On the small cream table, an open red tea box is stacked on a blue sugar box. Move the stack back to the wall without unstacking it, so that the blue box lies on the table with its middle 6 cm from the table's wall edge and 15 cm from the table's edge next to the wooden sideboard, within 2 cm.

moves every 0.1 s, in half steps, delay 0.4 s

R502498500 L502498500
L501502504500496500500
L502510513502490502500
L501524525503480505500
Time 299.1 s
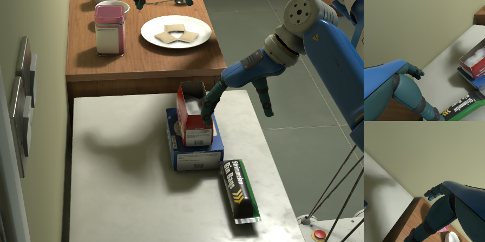C537 R497655568500600500401500484096t515488623i521606624m504606625e552643641 L533665472500600500599500516096t515512623i521394624m504394625e593646406

L503538535506468509500e463504523
L501548545511460514500e460492525
L502554549517454518500e456484528
Re498502500 L504558552522454521500e453500533
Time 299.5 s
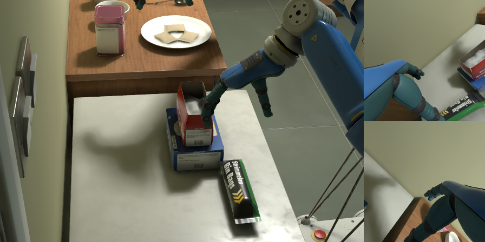C537 R497655568500600500401500484096t515488623i521606624m504606625e552643641 L533667474499600501598501521096t515512623i521394624m504394625e592646406

R502496500 L504556550526456523500e455510534
L505556548529456526500e454520536
L506554544531458527500e459574541
L504548540532464523500e477626542
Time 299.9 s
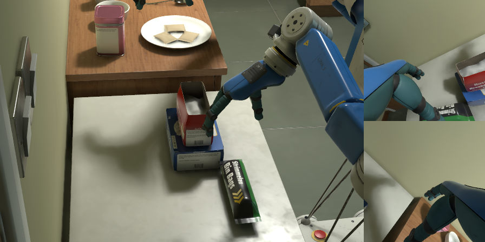C537 R497655568500600500401500484096t515488623i521606624m504606625e552643641 L532678483487599508587507549096t515512623i521394624m504394625e583646411

L504542533531470520500e491606535
L505532525525478517500e495554524
L505520517518486512500e498526512
L504510509511492506500e501514506
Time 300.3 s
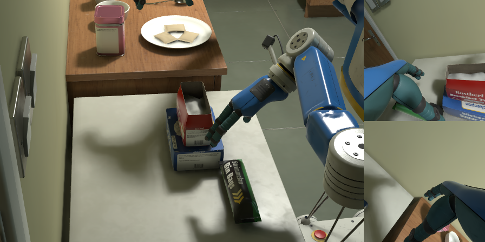C537 R497655568500600500401500484096t515488623i521606624m504606625e552644641 L532690494465591522566508575096t515512623i521394624m504394625e574653419

hold
hold
hold
hold
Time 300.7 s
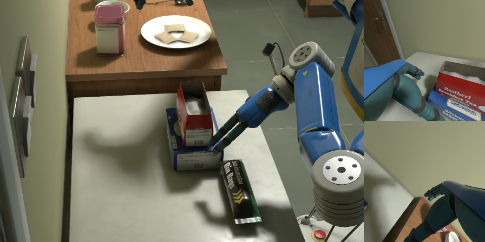C537 R497655568500600500401500484096t515488623i521606624m504606625e552644641 L532696499452582530554500584096t515512623i521394624m504394625e572668425

hold
hold
L502494500
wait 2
L500500498
L498510502
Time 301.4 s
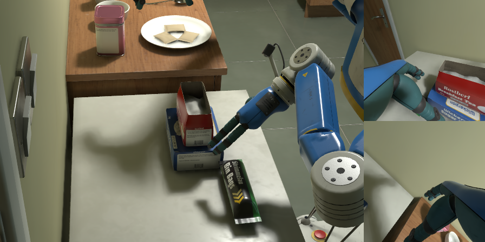C537 R497655568500600500401500484096t515488623i521606624m504606625e552643641 L532696499452582531554500584096t515512623i521394624m504394625e572669425

L495524505
L488540510
L481550513e500522512
L477548514e495516513
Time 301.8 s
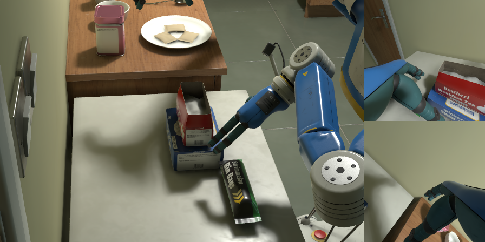C537 R497655568500600500401500484096t515488623i521606624m504606625e552643641 L532696500452582531554500584096t515512623i521394624m504394625e572669425

L477538516e493514515
L479522512e495512513
L480512510e494506511
L480504508e492498509
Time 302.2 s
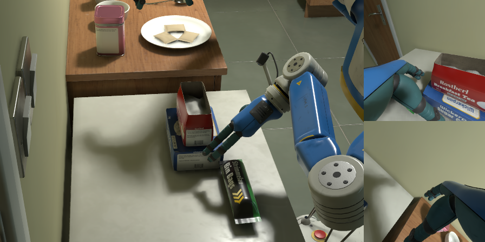C537 R497655568500600500401500484096t515488623i521606624m504606625e552643641 L529704501452582531554500584096t515512623i521394624m504394625e573673427

L476498506
L470496506
L462496507
L453498511t505496502
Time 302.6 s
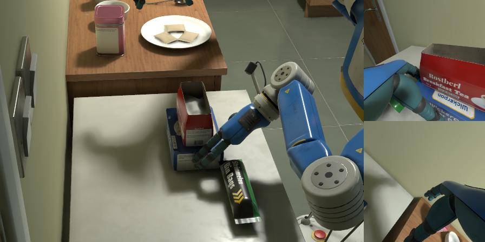C537 R497655568500600500401500484096t515488623i521606624m504606625e552643641 L524710504452582531554500584096t515512623i521394624m504394625e571675430

L447498512t507495502
L445498512t508494503e482492519
L445498512500498502500t508493503e480488520
L445496512t508492503i501501501
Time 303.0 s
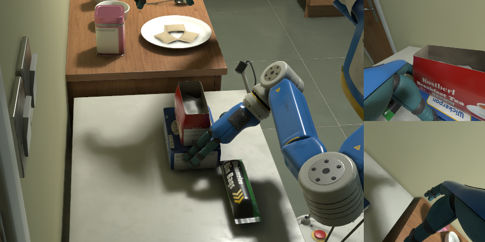C537 R497654568500600500401500484096t515488623i521606624m504606625e552643641 L519710506452582531554500584096t510516621i521394624m504394625e570674431

L445496512t508491503i501502501
L445496512t509491503
L445496512t508491503
L447494512
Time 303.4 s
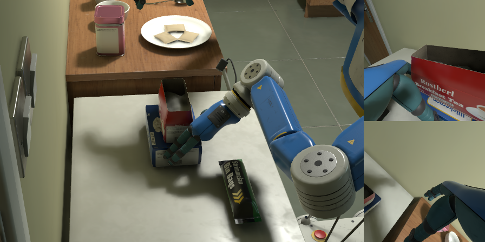C537 R497654568500600500401500484096t515488623i521606624m504606625e552644641 L508710508452582531554500584096t512516621i521393624m504394625e566673435

L447494510t507491503e482492527
L447494510i500503501e482490527
L447494510t507491503e482490529
L447494512e482490531
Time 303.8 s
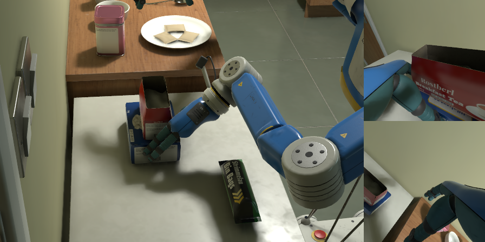C537 R497654568500600500401500484096t515488623i521606624m504606625e552643641 L497711511452582531554500584096t515514622i521393624m504394625e563672440

L447494512i500504501
L447494512
L447494510t505492502
L451494509
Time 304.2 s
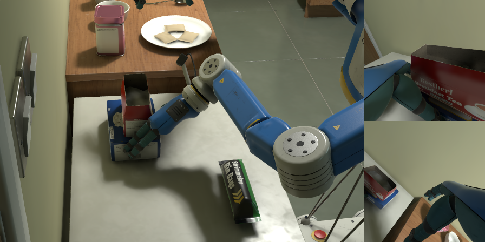C537 R497654568500600500401500484096t515488623i521606624m504606625e552643641 L486711513452582531554500584096t516513623i521393624m504394625e560670445

L456494508
L466494506i501504502
L476494506t505493502
L487494502t505494502
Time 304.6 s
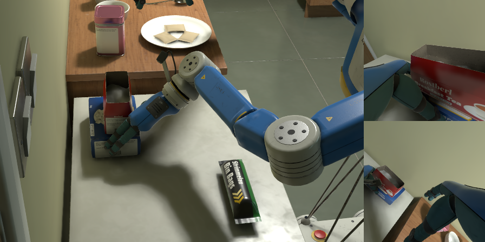C537 R497654568500600500401500484096t515488623i521606624m504606625e552643641 L476710515452582531554500584096t516512623i521394624m504394625e557669451

Li501505502
Lt505494502
Li500505501
Lt504494501
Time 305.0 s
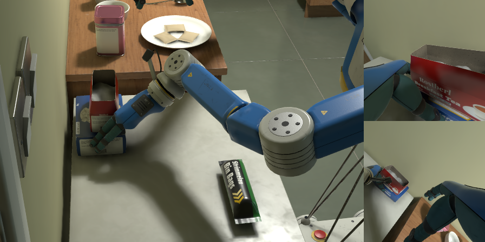C537 R497654568500600500401500484096t515488623i521606624m504606625e552643641 L469710517452582530554500584096t516511623i521393624m504394625e555669456

hold
Lt503494502
Lt502494502i500501500
L506494499
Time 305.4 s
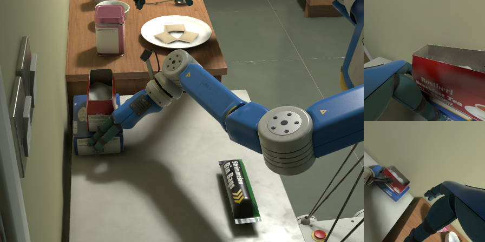C537 R497655568500600500401500484096t515488623i521606624m504606625e552643641 L468710517452582530554501584096t517511623i522395624m504394625e555668457

L518490493t501494501i500499499
L534478480i500498499e509490465
L551466467t499500500i500495499e514486448
L563452459t497505499i500494498e518480440
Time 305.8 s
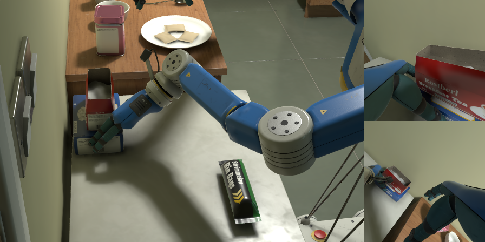C537 R497655568500600500401500484096t515488623i521606624m504606625e552643641 L468710517451582530554501584096t517512623i521398625m504394625e555668456

L570440455t497505499
L565432458
L558436463
L544448472t500501500
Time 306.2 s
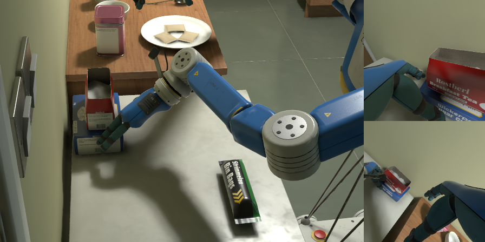C537 R497655569500600500401500484096t515488623i521606624m504606625e552643641 L474706513451582531554501584095t518507624i521399626m504394625e556667450

L530462481
L516478491
L507490495
L502496498
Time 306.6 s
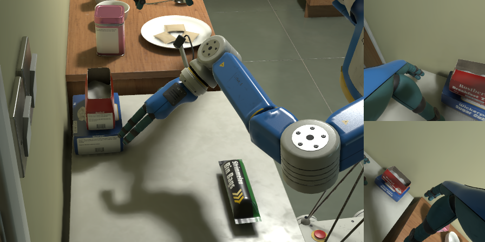C537 R497655568500600500401500484096t515488623i521606624m504606625e552643641 L487694505451582531554501584096t515512623i521395624m504394625e561662437

hold
hold
hold
hold
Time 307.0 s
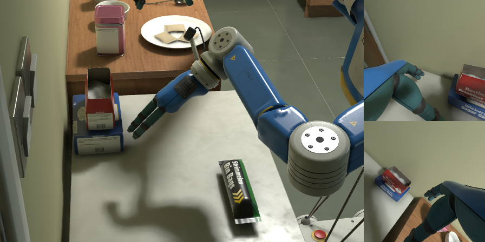C537 R497655568500600500401500484096t515488623i521606624m504606625e552643641 L491689502451582530554500584096t515512623i521395624m504394625e563660434

hold
hold
hold
hold
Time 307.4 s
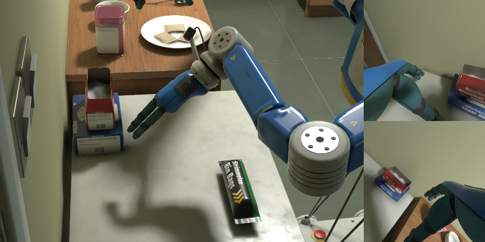C537 R497655568500600500401500484096t515488623i521606624m504606625e552643641 L491689502451582530554500584096t515512623i521395624m504394625e563660434

hold
hold
hold
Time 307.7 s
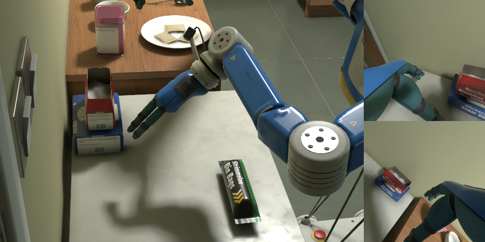C537 R497655568500600500401500484096t515488623i521606624m504606625e552643641 L491689502451582530554500584096t515512623i521395624m504394625e563660434

hold
hold
hold
hold
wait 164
done
